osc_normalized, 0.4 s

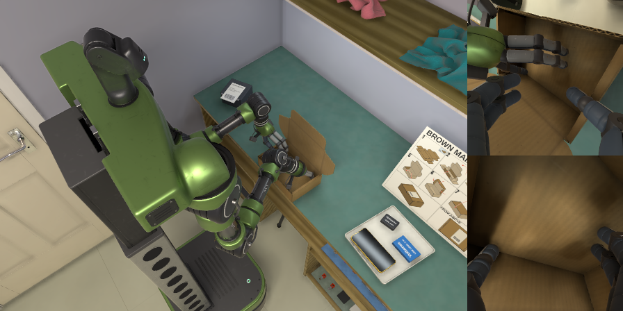R 521 -33 779, 29 25 -93, -61 80 3, 117, tips 0 -67 145, 12 70 145, -12 65 147. L 503 60 860, 11 -66 -74, -11 74 -67, 56, tips 0 35 144, 12 -38 146, -12 -38 147. Base. Camera -48 -636 2121, 25 52 -82, 82 -57 -11

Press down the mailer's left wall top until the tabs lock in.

[-0.009, 0.001, 0.008, 0.000, -0.003, 0.000, -0.63, 0.000, 0.000, 0.000, 0.000, 0.000, 0.000, 0.000, 0.000, 0.000, -0.010, 0.002, -0.084, 0.000, 0.000, 0.000, 0.01, 0.000, 0.017, 0.006, 0.000, 0.000, 0.000, 0.000, 0.000, 0.000, 0.000, 0.000, 0.000]
